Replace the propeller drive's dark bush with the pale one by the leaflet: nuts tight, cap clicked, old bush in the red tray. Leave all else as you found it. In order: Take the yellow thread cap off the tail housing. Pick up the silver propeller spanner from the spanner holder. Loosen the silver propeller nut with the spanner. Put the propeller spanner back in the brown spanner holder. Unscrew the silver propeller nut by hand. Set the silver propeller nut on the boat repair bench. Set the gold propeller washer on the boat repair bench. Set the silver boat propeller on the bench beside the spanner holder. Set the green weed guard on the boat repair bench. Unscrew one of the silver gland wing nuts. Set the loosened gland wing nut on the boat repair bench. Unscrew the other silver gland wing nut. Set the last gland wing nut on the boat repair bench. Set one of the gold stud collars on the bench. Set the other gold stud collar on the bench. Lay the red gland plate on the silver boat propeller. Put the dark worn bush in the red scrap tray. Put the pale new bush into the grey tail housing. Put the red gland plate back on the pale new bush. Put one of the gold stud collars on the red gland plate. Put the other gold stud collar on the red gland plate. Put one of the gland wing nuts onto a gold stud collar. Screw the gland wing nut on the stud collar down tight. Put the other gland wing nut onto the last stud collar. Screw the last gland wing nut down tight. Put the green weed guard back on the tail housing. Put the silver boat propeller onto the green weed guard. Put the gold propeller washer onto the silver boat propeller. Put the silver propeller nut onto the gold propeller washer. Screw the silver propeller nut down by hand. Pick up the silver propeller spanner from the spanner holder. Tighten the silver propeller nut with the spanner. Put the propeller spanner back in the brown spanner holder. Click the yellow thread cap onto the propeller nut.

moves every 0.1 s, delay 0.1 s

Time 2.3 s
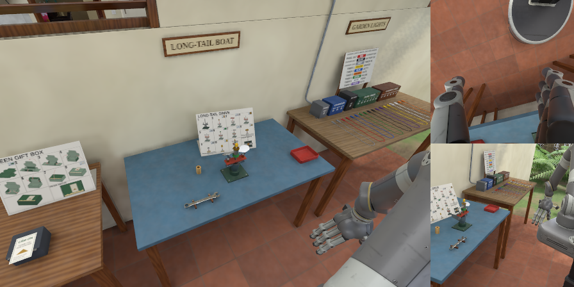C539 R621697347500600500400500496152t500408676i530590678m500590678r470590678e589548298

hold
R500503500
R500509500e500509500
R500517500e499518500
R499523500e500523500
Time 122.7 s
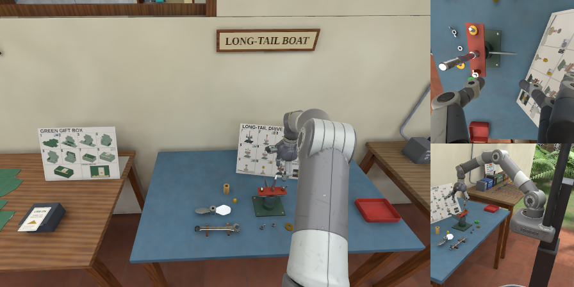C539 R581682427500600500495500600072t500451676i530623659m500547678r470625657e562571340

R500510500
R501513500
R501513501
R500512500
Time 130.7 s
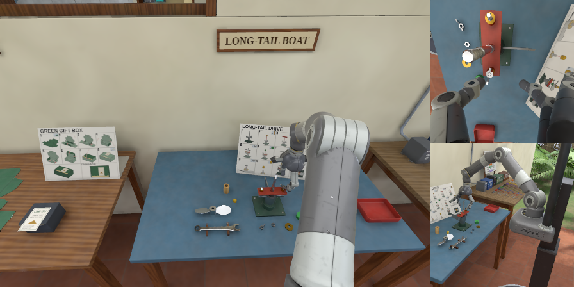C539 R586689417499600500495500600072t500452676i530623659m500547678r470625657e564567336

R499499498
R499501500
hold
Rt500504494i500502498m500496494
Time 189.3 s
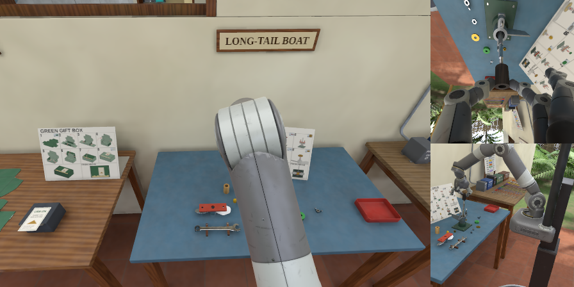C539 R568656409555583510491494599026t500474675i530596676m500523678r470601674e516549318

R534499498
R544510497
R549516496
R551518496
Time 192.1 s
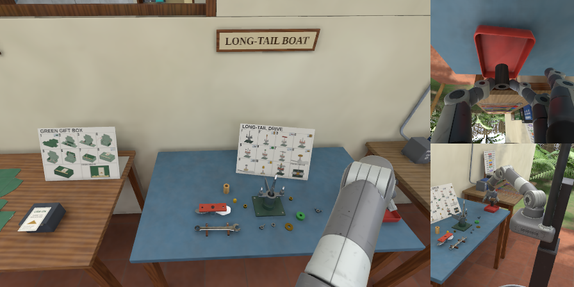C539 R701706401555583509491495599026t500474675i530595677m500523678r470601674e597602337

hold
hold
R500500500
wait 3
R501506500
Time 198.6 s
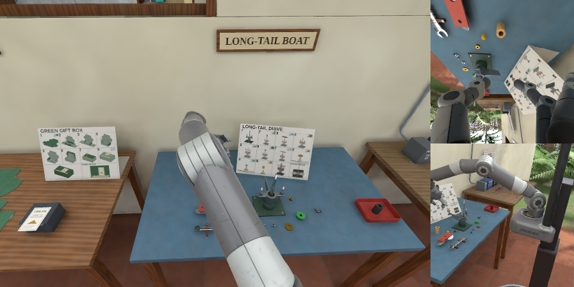C539 R516674432556582509491495599049t500463676i530625657m500535678r470625657e495581335

R499551500
R500553500
R500549500
R500543500
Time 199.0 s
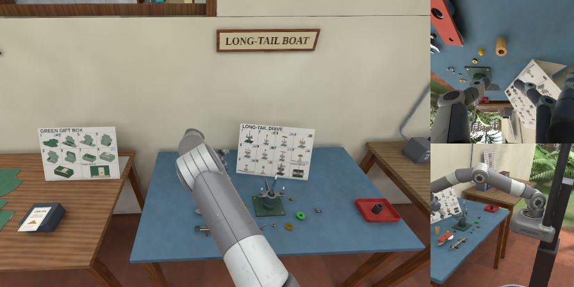C539 R515696432556582509491495599049t500463676i530625657m500535678r470625657e492593340

R501530500
R501518499
R500507500
R500503500
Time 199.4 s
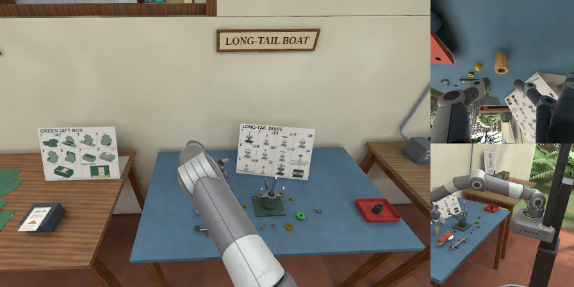C539 R515710432556582510491494599049t500463676i530625657m500535678r470625657e492601342

hold
hold
hold
hold
R499505499
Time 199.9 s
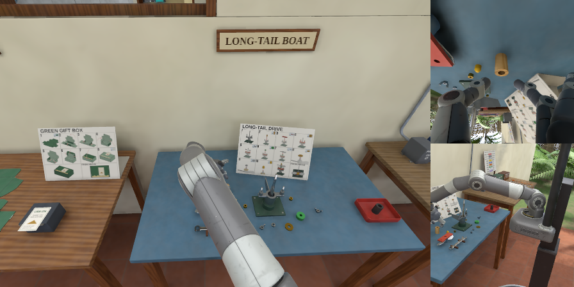C539 R515711432556583510491494599049t500463676i530625657m500535678r470625657e492602342

R499511499
R499514500
R500514500
R500512500
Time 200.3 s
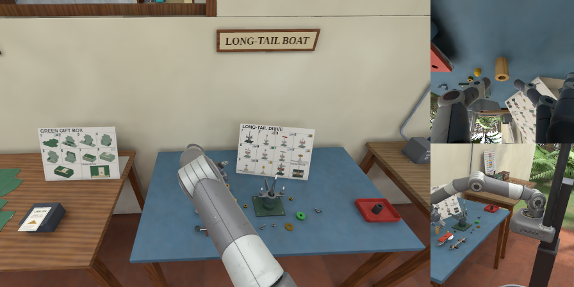C539 R515715432556582510491494599049t500463676i530625657m500535678r470625657e492605343

R500507500
R500504500
hold
hold
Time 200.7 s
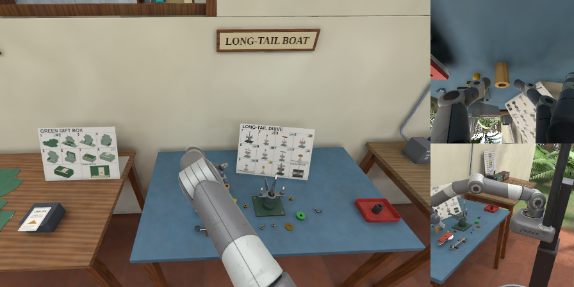C539 R514718432556582510491494599049t500463676i530625657m500535678r470625657e492608344

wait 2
Rt500505500m500495500
hold
Rt500505500m500495500
Rt500505500m500495500
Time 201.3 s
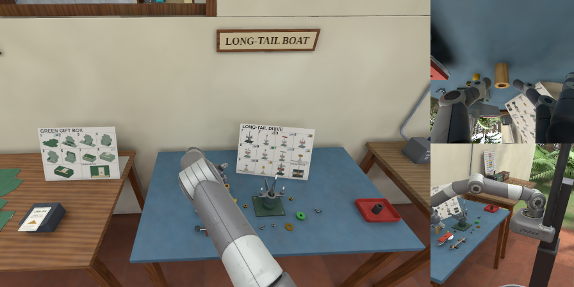C539 R514718432556583510491494599043t500466676i530625657m500532678r470625657e492608344

Rt500505500m500495500
Rt500505500m500495500
Rt500505500m500495500
Rt500505500m500495500
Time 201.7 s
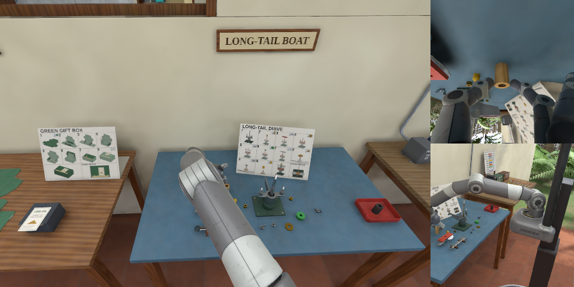C539 R514718432556583510491494599032t500471676i530625657m500526678r470625657e492608344

Rt500501500m500499500
Rt500505498i500498501m500491497r500498502
Rt500509497i500495505m500483494r500494505
Rt500513495i500493506m500479491r500492506
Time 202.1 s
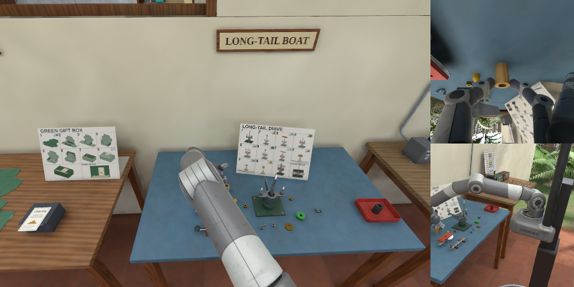C539 R514718432556583510491494599029t500473676i530624657m500525679r470625657e492607344

R500499500i500492506m500480492r500492506
R500496500t500514496i500492506m500480493r500492506
R500489500t500513496i500492506m500480493r500492505
R501479499i500492505r500492505
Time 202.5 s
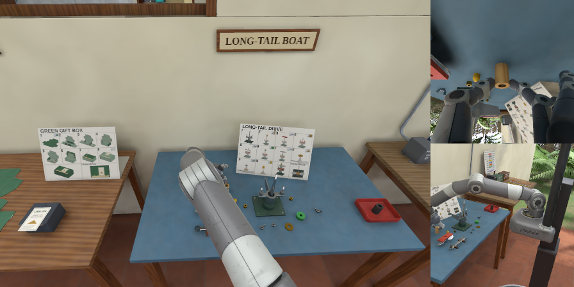C539 R514718432556583510491494599026t500474675i530616664m500523678r470616664e492607343

R505469498500501500500i500492505r500492505
R512460495500502500500i500492505r500492505
R520457492500503500500i500492505r500492505
R526456489500503500500i500492505r500492504
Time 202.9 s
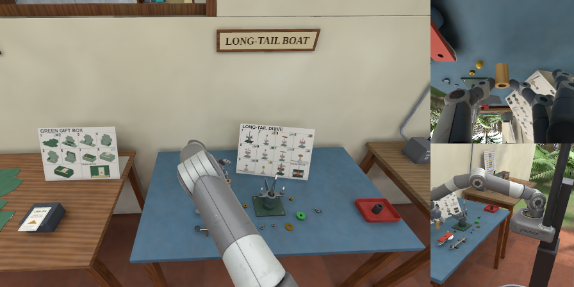C539 R517705431556583509492494600026t500475675i530606670m500523678r470606671e492596341

R531458487499504500500r500492504
R534460486499505500500
R536462485499505500500
R536463484499505499500
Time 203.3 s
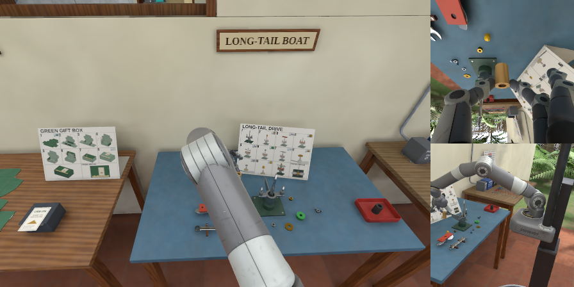C539 R528689426556583507496494600026t500475675i530599675m500523678r470598675e497579336

R536463484500505499500
R536463485500505499500
R537463485499505500500
R537464485499505500500
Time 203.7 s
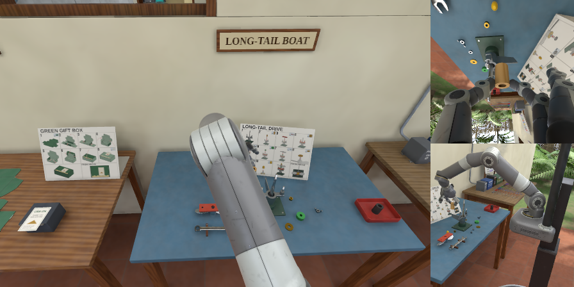C539 R546670419556583503504493600026t500475675i530598675m500523678r470596676e504565330

R535466485499504499500
R534469485499503499500
R529478488500503500500
R522492491
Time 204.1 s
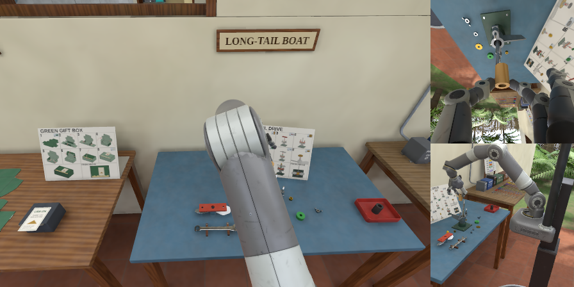C539 R562655412556583499510494599026t500475675i530598675m500523678r470596676e512555324

R513503495
R505509498499501499500
R501508500
R500504500
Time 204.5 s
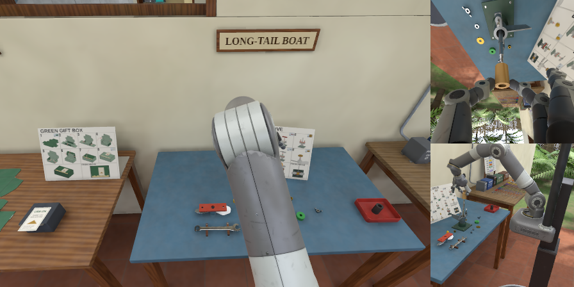C539 R568654409556583498511494599026t500475675i530598675m500523678r470596676e514554323

R500501500
hold
hold
hold
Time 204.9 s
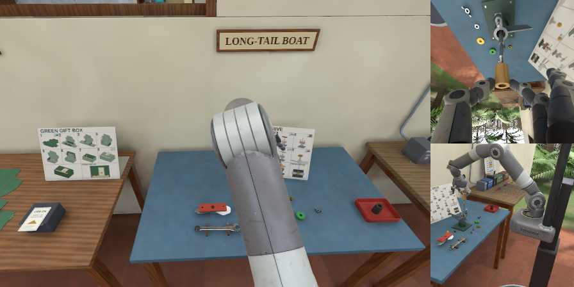C539 R568656409556582498512495599026t500475675i530598675m500523678r470596676e514555324

hold
R500502499
R500504499501499500500
R500506499
R500507499
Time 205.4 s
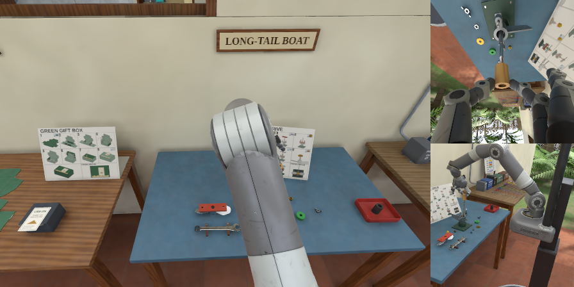C539 R568657409557582498511494599026t500475675i530598675m500523678r470596676e514554324

R500514500
R500521500
R500528500
R500531500
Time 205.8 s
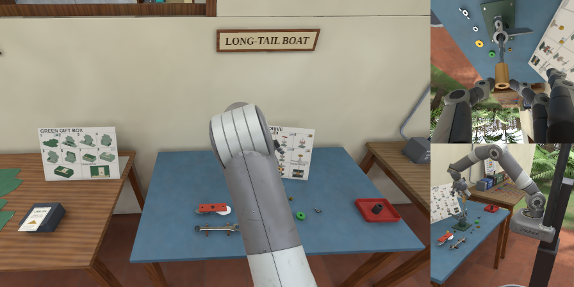C539 R568663409557582499511494599026t500475675i530598675m500523678r470596676e513557326

R500531500
R500528500
R500520499
R500514499
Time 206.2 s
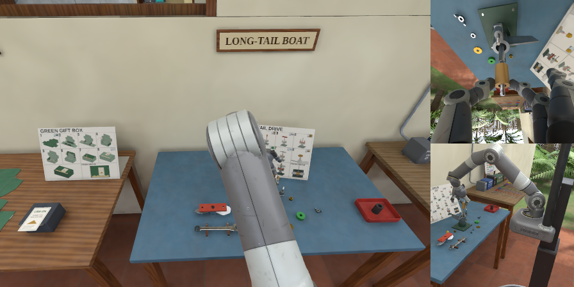C539 R568675409557582498511494599026t500475675i530598675m500523678r470595676e511563331

R500515500
R500521500
R500526500
R500527500
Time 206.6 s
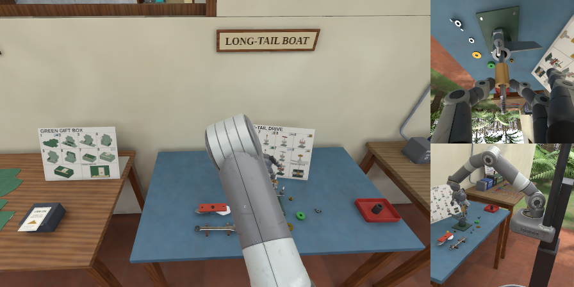C539 R568684409557582499511494599026t500475675i530598675m500523678r470595676e510567334

R500521500
R500512499500498501500
R500505499501494501500
R500501498501489500500
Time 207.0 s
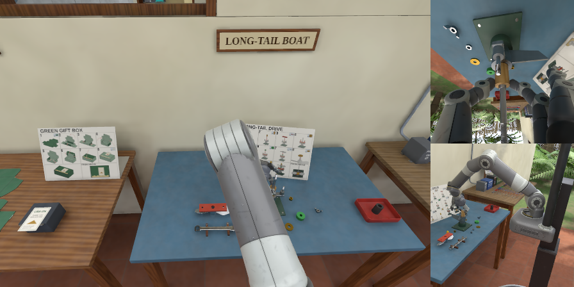C539 R568693409557582499511494599026t500475675i530598675m500523678r470595676e510572337

R499501499500485500500
R500501499500483500500
R501501498500483500500
R501501498500483500500
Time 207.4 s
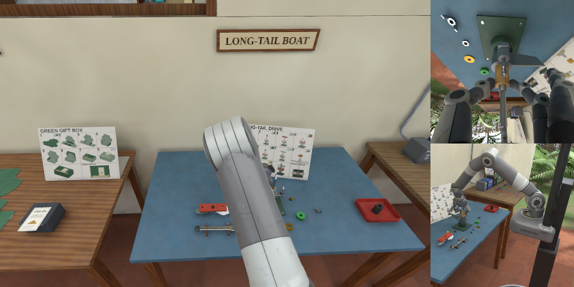C539 R568694409555583511489494599025t500475675i530598675m500523678r470595676e509567334

R500502499500487500500
R500505499500491500500
R500511499
R500516500
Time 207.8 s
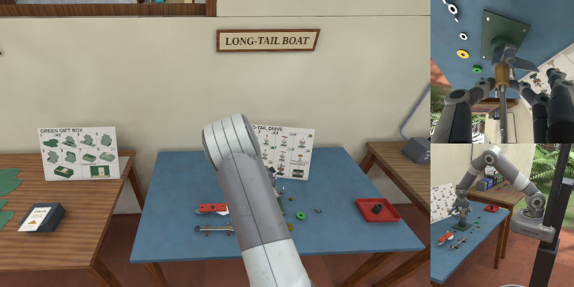C539 R568695409552583522469494595025t500475675i530598675m500523678r470595676e509565332

R500513500500500500500
R500507500
R500503500
R500501500
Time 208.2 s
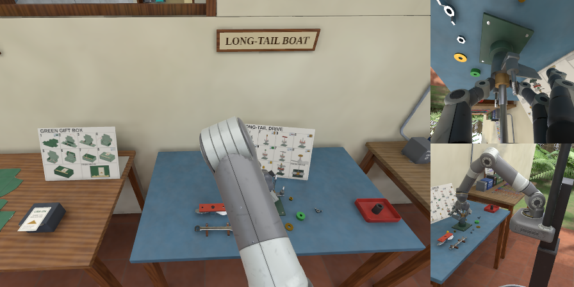C539 R568701409552583522468494595025t500475675i530598675m500523678r470595676e508568334

hold
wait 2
Rt500506498m500489497
R500499500t500501500m500499500
Rt500498500m500501500
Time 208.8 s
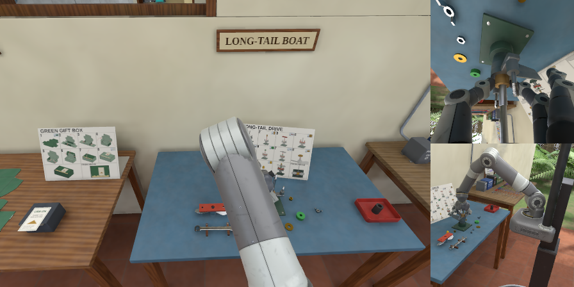C539 R568701409552583523468494595026t500475675i530598675m500524678r470595676e508569334

R500498500t500497500m500502500
R500493500t500496500m500503500
R500486500t500492500i500507496m500508500r500508496
R496480499t500487500i500515491m500513499r500517491
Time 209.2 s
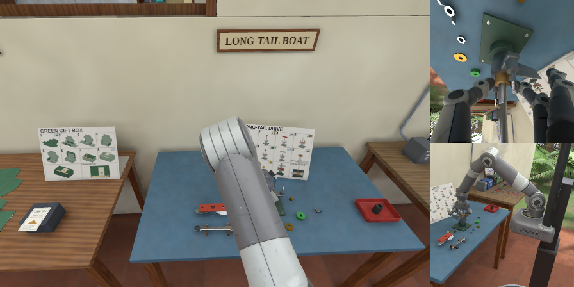C539 R568700409552583522468494595031t500472676i530598675m500526678r470595676e508567333

R489478499500501500500i500516490r500520488
R479482497500502500500i500514490m500507500r500516489
R469488496500503500500i500511491r500513490
R459494495499504500500i500510492r500510492
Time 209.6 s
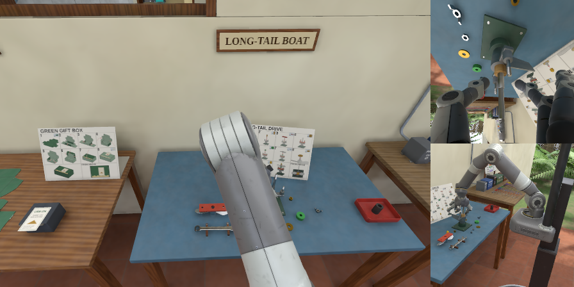C539 R563691408552583522470493595054t500460676i530614666m500538678r470614665e507561328

R452499495499504500500i500508494
R448504495500505499500
R446508494500505499500
R446509494499505500500i500501499r500501499
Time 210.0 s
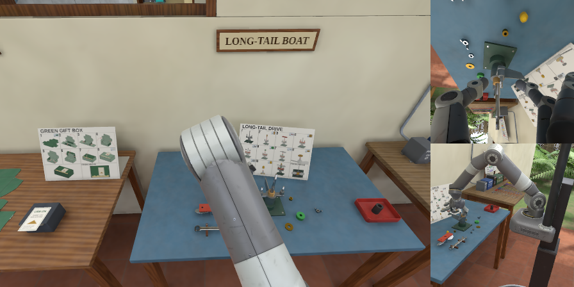C539 R543690405553583519476494597057t500459676i530624658m500539678r470623658e498562324

R448509494499506500500
R448511495500506500500
R447513494500505500500i500502498
R451515494500504500500
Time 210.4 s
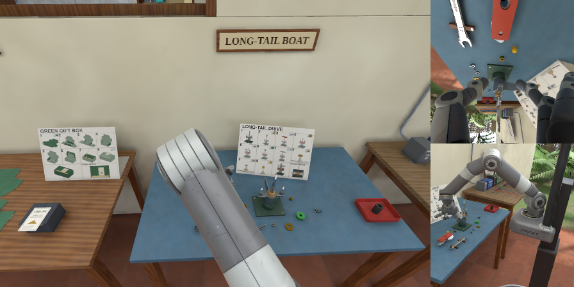C539 R519694403555582514484494599057t500459676i530623659m500539678r470624657e487569322

R456518495500504501500
R465522496i500503497
R475524497499502500500
R487521498
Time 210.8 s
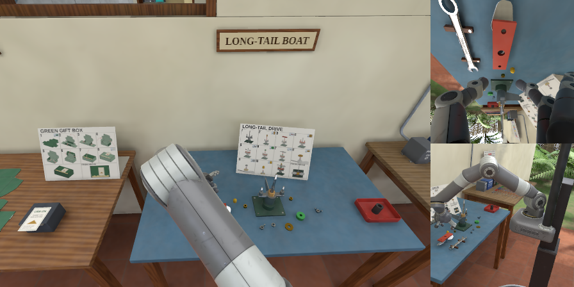C539 R500702400555583511490494599057t500459676i530623659m500539678r470624657e479578322

R495515500
R499507500501500501500
R500503500
hold
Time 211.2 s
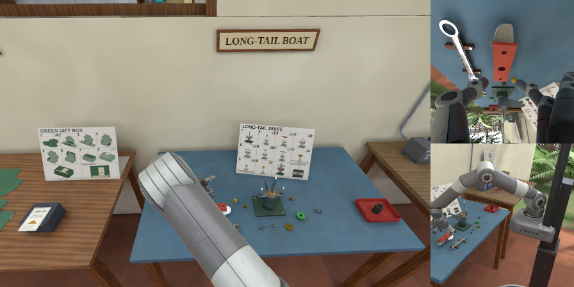C539 R496709399556583509491494599057t500459676i530623659m500539678r470624657e477584323

hold
hold
hold
hold
R501507501
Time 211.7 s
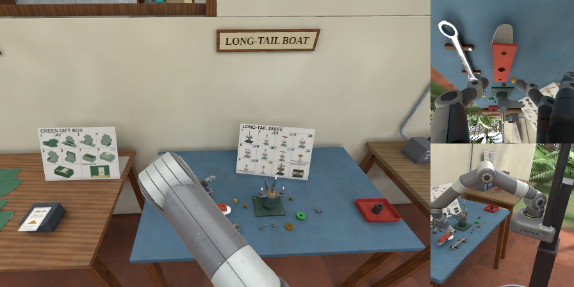C539 R496709399555583510491494599057t500459676i530623659m500539678r470624657e477584323

R501515501
R501519500
R500519500
R500515500500500500500
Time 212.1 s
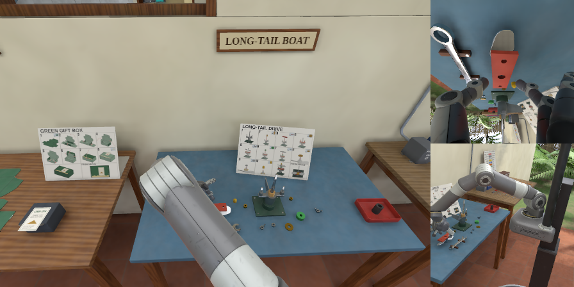C539 R497716400555583510491494599057t500459676i530623659m500539678r470624657e476588325

R500510500
R500504500
hold
R500501500
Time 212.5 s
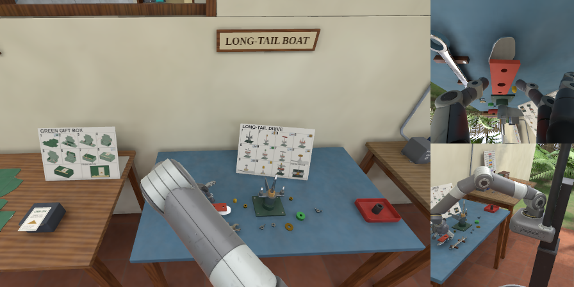C539 R497719400556583510491494599057t500459676i530623659m500539678r470624657e475592326

hold
R500500500
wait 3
Rt500505500i500502498m500495500
hold
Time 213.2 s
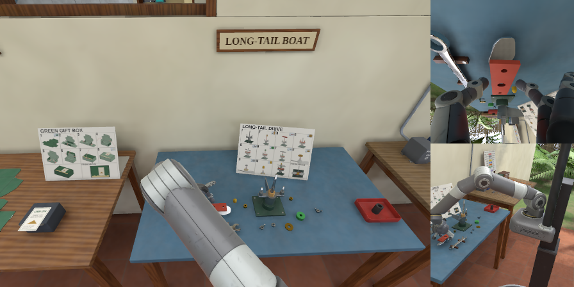C539 R497720400555583510491494599057t500459676i530623659m500539678r470624657e475592326

Rm500495500
Rt500505500m500495500
Rt500505500m500495500
Rm500495500
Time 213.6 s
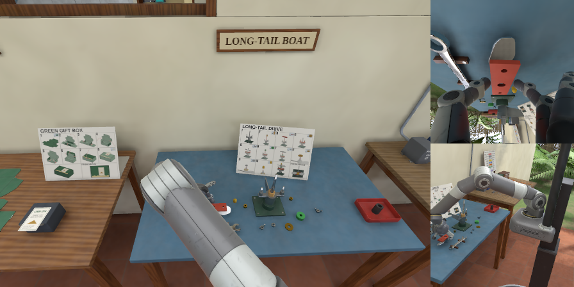C539 R497720400555583510491494599048t500463676i530622660m500534678r470624657e475592326

Rt500505500m500495500
Rt500499500m500495500
Rt500502500m500496499
Rt500507498i500500499m500488496r500495504
Rt500513497i500496503m500482494r500493506
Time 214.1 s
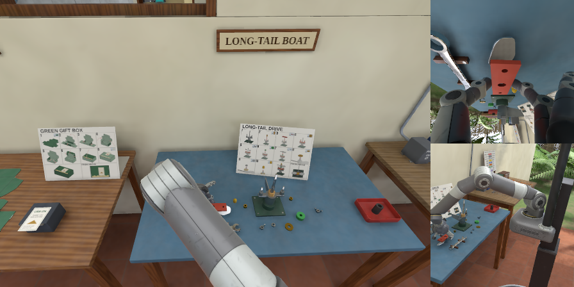C539 R497720400555583510491494599040t500466676i530622660m500529679r470624657e475592326

Rt500514496i500493506m500480493r500493506
R500498500t500515496i500494505r500492506
R500496500i500495503m500480494r500492506
R500489500i500495503r500492506
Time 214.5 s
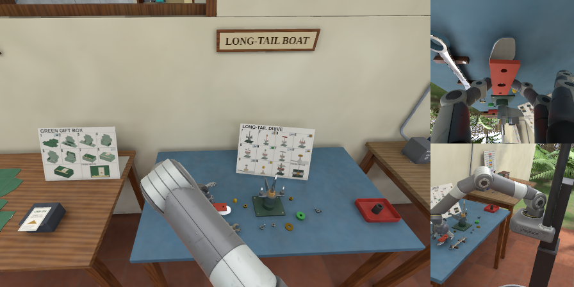C539 R497720400555583510491494599036t500468676i530614666m500528678r470618662e476592326

R500480499i500497502r500492505
R502469500m500479493r500492505
R505461501r500492505
R510457502i500503498r500492505
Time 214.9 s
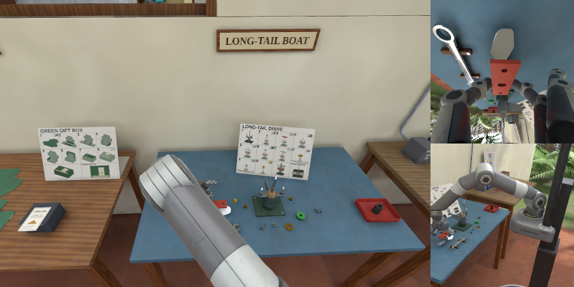C539 R497711400555583510491494599036t500468676i530605672m500528678r470607670e477585324

R515458501r500493504
R519461502
R524463503
R530466504
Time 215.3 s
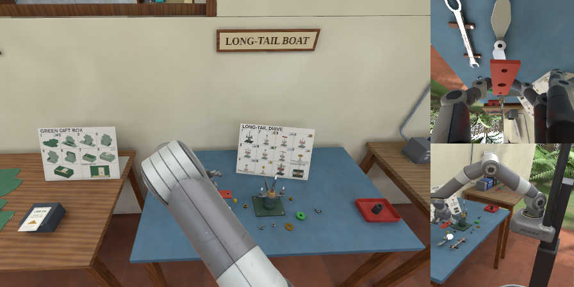C539 R503693401555583510491494599036t500468676i530605672m500528678r470599675e482572320

R534469504
R538472505
R543474505
R545476506r500498500
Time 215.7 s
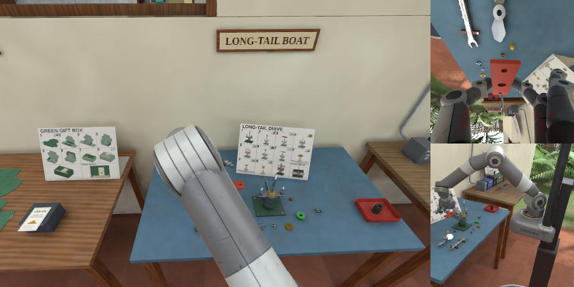C539 R517679403555583510491494599036t500468676i530605672m500528678r470598675e491562318

R546476506
R547475505
R547476505r500498501
R547477506
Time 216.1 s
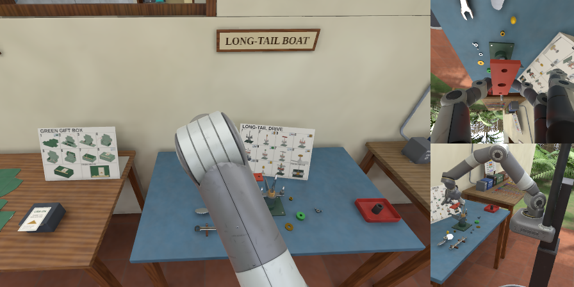C539 R538668405555583510491494599036t500468676i530605672m500528678r470596675e501555317

R547479506
R544485505
R538492504
R529501504
